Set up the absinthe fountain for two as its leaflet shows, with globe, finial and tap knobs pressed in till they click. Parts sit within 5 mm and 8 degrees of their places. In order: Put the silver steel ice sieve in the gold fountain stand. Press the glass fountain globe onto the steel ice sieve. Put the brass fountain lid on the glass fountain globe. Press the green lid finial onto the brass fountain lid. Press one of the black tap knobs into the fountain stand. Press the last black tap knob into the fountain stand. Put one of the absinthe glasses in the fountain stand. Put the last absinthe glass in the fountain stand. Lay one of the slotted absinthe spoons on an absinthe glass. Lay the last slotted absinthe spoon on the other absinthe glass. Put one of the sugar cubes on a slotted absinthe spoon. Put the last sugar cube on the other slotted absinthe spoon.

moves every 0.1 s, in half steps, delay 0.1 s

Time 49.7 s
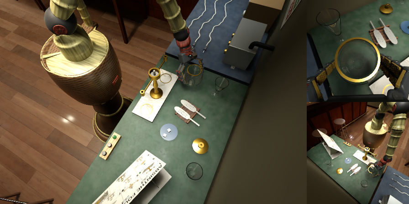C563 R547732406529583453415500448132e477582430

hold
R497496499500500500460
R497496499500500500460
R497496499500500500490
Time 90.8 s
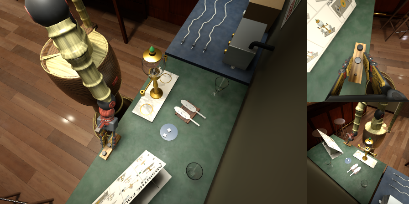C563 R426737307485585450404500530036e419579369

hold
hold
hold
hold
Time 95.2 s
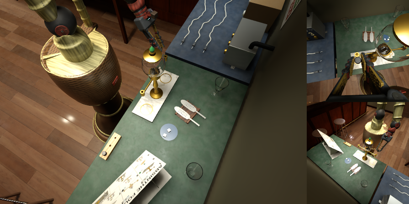C563 R498677420542585469441500420022e414531424

hold
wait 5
R497496497
R496496495
hold
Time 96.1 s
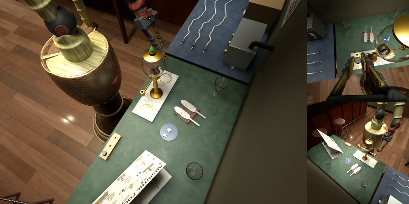C563 R498677420542585469441500420022e414531424

hold
hold
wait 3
R507500495
R517504489
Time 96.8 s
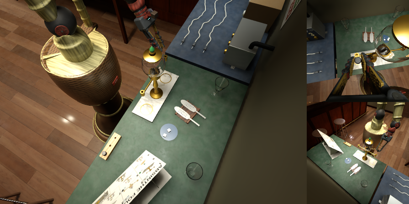C563 R499677420542585469441500420022e415531424

R524506486
R524506486500498500500
R517506489
R508510493
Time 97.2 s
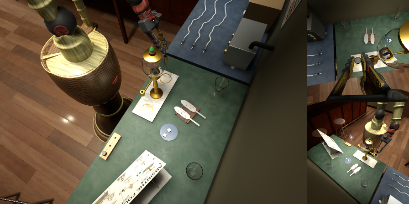C563 R504678418542585469441500419022e419532424

R502510495
R499510498
R497510499
R498508501
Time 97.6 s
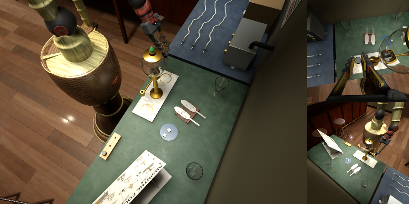C563 R505681417542585469441500419022e421534424

hold
hold
hold
R497502499
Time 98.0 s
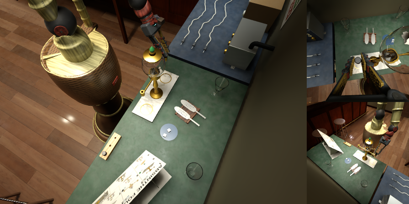C563 R505683417542585469441500419022e422535424

R497510499
R497512499
R496512502
R498516501
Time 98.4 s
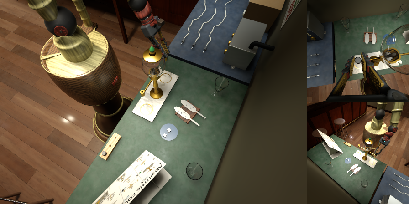C563 R505684417543585469441500419022e423536424

R497520499
hold
hold
R497508499
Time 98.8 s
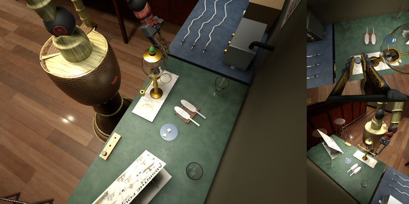C563 R505685417543585469441500419022e424537425

R496500500503500503515
R496498500
hold
R496498500
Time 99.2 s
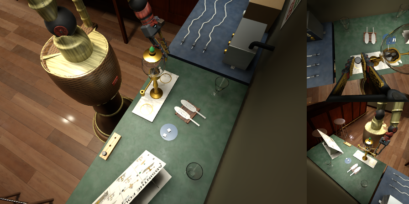C563 R505685417542585469441500419022e423536425

hold
hold
hold
hold
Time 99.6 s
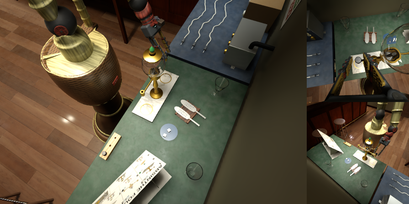C563 R505685417542586470441500419037e423536424

hold
hold
R494478500
R489454505499500498505
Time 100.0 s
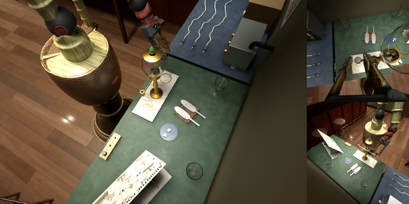C563 R505685417542586470441500419037e423536424

R481426508500502500500
R473408509501506502500
R468396506502508504500
R460396503504508505500
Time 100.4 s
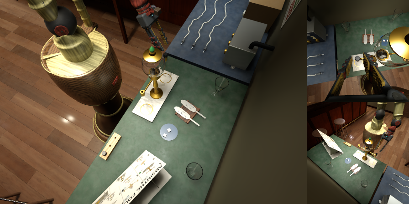C563 R501669418541586469439501421039e413528422

R449400492
R439408477501504502500
R429422458498506501500e380498464
R425438442498508501500
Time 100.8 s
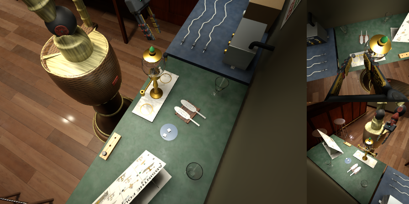C563 R490649416539587469437501423042e390521416

R427462426498518501500
R434484412498528501500
R442502405498534501500
R445510401498538501500
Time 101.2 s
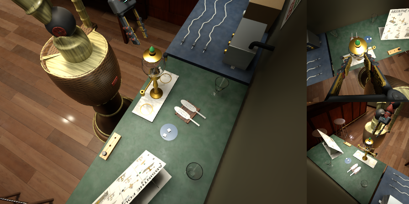C563 R476643400535586464427501432042e369523412

R444514400496540502500
R444514400496540500500
R442514400496540500500
R441518401496540500500
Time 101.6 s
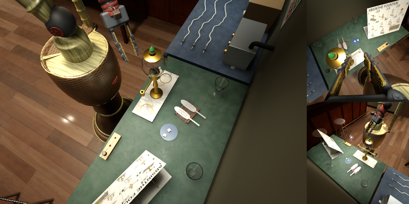C563 R465646380524586456411501454042e366524417

R441524401496538502500
R443532402496534502500
R446540405496530500500
R446548410496528500500
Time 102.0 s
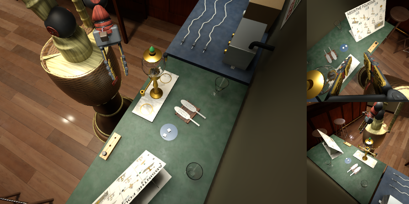C563 R454653359512586450403501478042e373523422

R448552413496524502500
R449558417496520502500
R451566421496516502500
R453574426497514499500
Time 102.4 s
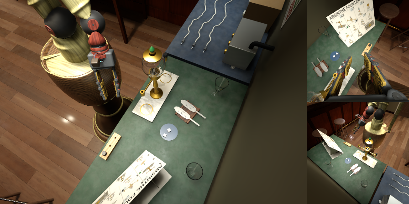C563 R445665341504586449400500493042e387524418

R458580433497510499500
R459582437
R461584440498504501500
R462586442
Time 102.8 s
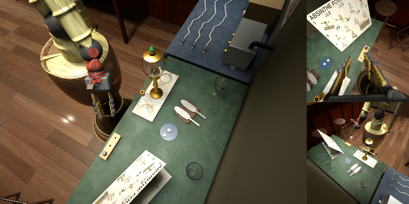C563 R437682327501586448400500499042e399533406

R464588443
R464588443497502499500
R464588443
R464588443498502501500
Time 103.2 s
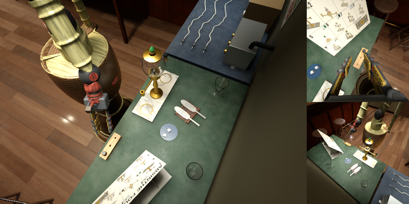C563 R430701314500586448400500500042e403549396

R465584445498502501500
R466580449
R472568457499502498500
R476554469
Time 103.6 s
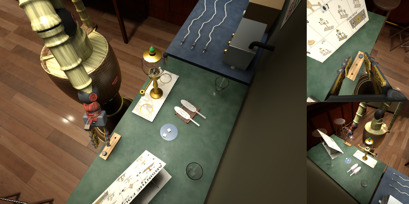C563 R423719302499586448400500501042e403567386

R483536479e504532466
R488522487e506518472
R495508493498502501500e506508483
R496502500e503504492
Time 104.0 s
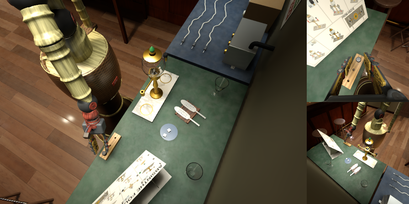C563 R420726298499586448400501502042e404574380

Re502500495
hold
hold
hold
hold
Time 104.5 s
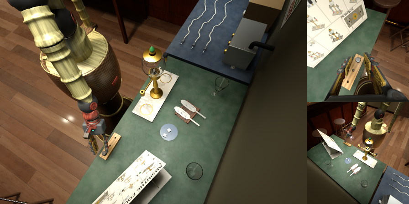C563 R420726298499585448400500503042e404575379

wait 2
R500498504
R500498506
hold
R500496504
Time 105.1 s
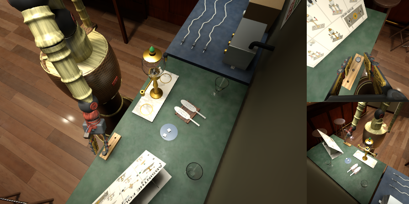C563 R420726298499585448400500503042e404575379

hold
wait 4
R499514498500500500494
R498530494
R496540495
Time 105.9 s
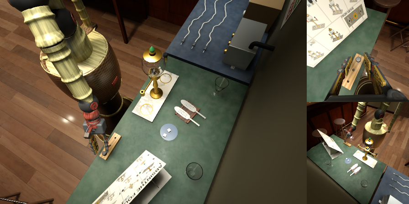C563 R420727298499585448400500503042e404576379

R498536494
R498528496
R497520499
R498508501
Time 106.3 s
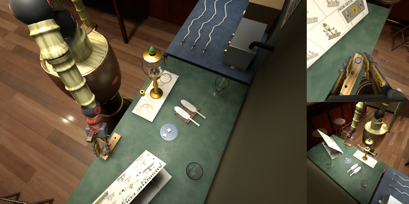C563 R420736296499586448400500503036e406581372

hold
hold
R499496503498500501464
hold
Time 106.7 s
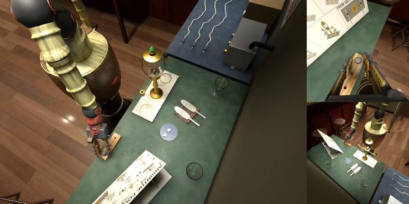C563 R420737296499585448400500503036e406583372

hold
hold
hold
hold
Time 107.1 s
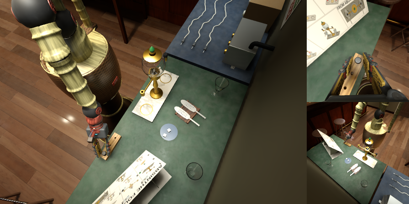C563 R420737296498585448400500503035e407583371

hold
hold
hold
hold
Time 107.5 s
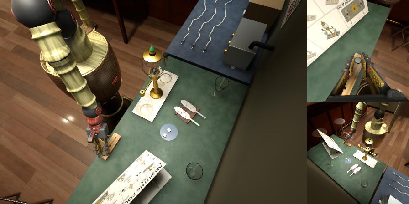C563 R420737296498585448400500503023e407583371

hold
hold
R499478503
R500458504
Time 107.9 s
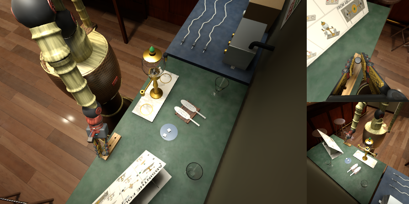C563 R420737296498585448400500503022e406582372

R505438511500498500500
R511428521502496499500
R525426541502492499500
R538432562502488499500
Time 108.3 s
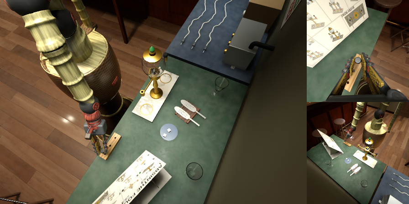C563 R421726298499585448400500501022e406573376

R544436577500484500500
R547436578500484500500
R546436576502484499500
R545438574504484500500
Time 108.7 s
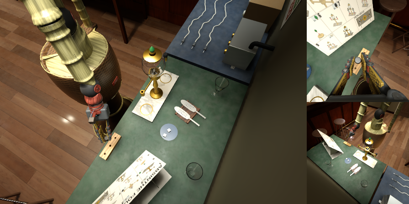C563 R430712312504585447400500492022e405560388

R546440576504484500500
R546440576502484499500
R548440576502482499500
R550442577502480499500
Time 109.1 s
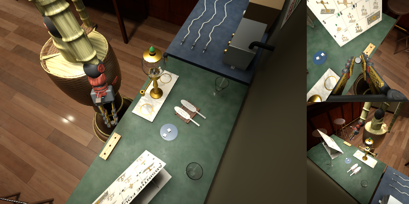C563 R440700328510586449402500481022e404547398

R553446578502478499500
R555450577502476499500
R557452576502474499500
R559454577502472499500
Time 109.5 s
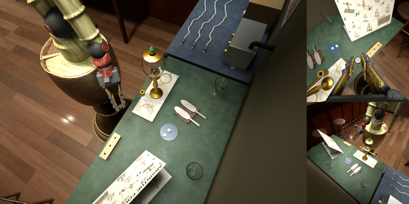C563 R451689344517585451406500467022e402536407

R558458574501472497500
R554464569501474497500
R547470558502476499500
R538476547502480499500
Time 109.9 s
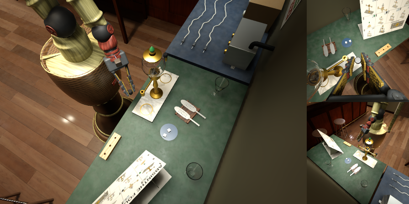C563 R463680360526585455413500450022e399530412

R527484530502486499500
R516490517501490497500
R506494509
R500494504500498500500
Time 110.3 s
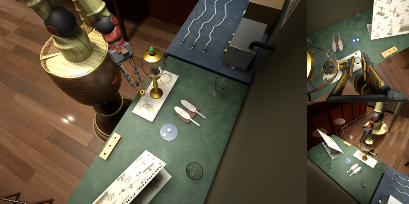C563 R469677367531585458419500441022e399527413

hold
hold
hold
R497498499
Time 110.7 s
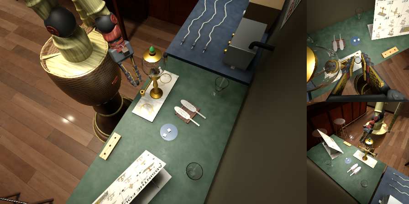C563 R470677368531585458420500440022e399527413

hold
hold
hold
hold
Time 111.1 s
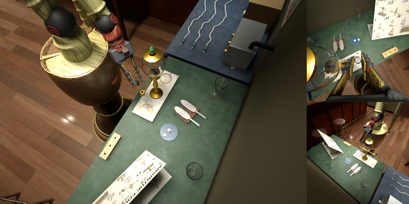C563 R470677368531585458420500440022e399527413

R497498497
R496498495
hold
hold
hold
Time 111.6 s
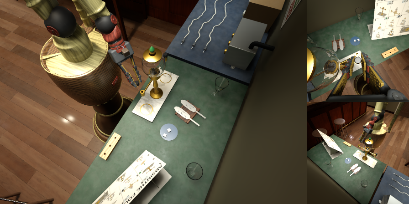C563 R469677367531585458420500440022e399527413

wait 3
R505500491
R512504482
R518506475
R519504477
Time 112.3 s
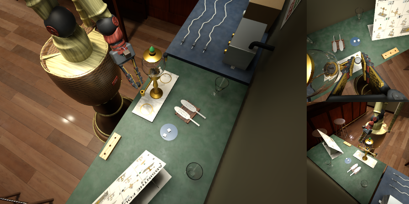C563 R471678365531585458420500440022e401528412

R514506481
R507510486
R503510492
R499510498
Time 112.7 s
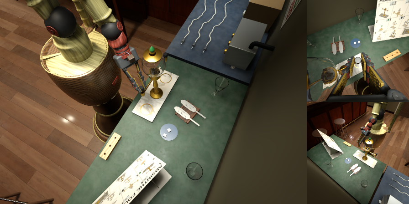C563 R475681362531585458420500440022e406531410

R497510499
R497508499
R497504499
hold
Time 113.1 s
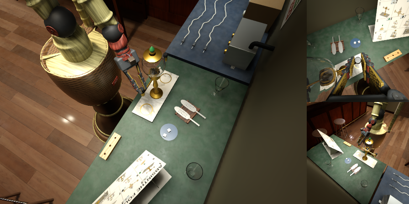C563 R475683362531585458420500440022e407532409

hold
hold
R498504501
R498510501
R497514499
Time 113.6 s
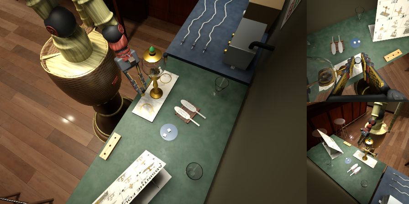C563 R475684362531585458420500440022e407533409

R496512500
R496516500
R496520500
hold
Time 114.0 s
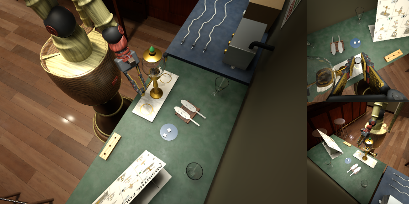C563 R475685362532585457420500440022e407535409

hold
R497508499
R496500500503498501514
R496498500
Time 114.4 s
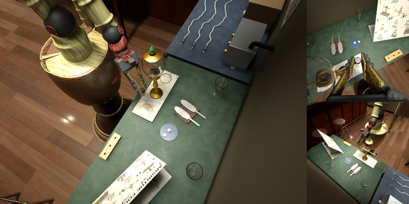C563 R475685361532585458420500440022e407534409

hold
hold
hold
hold
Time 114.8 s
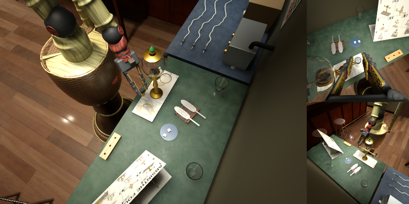C563 R475685362532585458420500439036e406534409

hold
R497498499
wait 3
R494478502
R494458502500500500540
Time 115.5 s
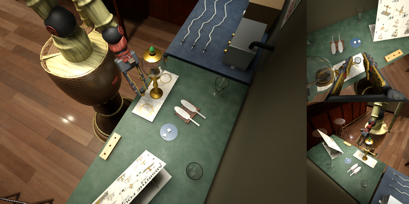C563 R475684362532585458420500439036e406533410

R507442484499500498540
R525438462497498497540
R543442435494496496540
R554454424494494496540
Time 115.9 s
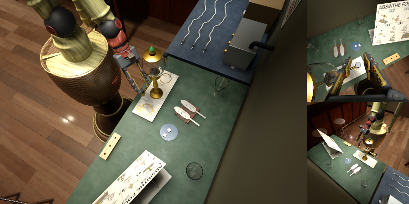C563 R478673357534584457421501439044e403528410

R566462424493494494540
R577468439493494494540
R589484470494494496535
R596502502497494497500
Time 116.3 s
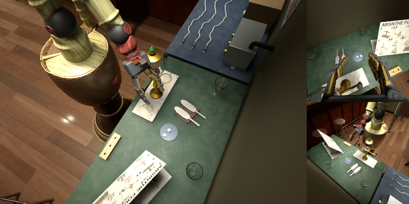C563 R493666343538581456424500435078e410527405

R598516529499494498500
R594522546
R591526554500496500500
R588528553500494500500
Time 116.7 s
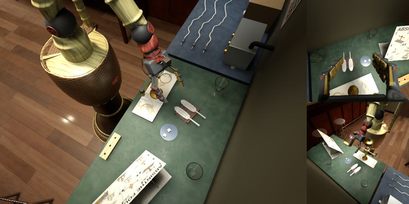C563 R513671349539581457426500433100e425530402

R588530553502494499500
R587530551502494499500
R587530551
R587530551501494497500
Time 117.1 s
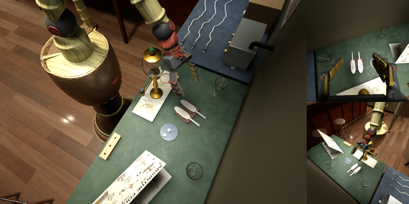C563 R533678359540582458428499430100e442536403

R585534554
R581538556499496498500
R577542557498496496500
R575546558498496494500
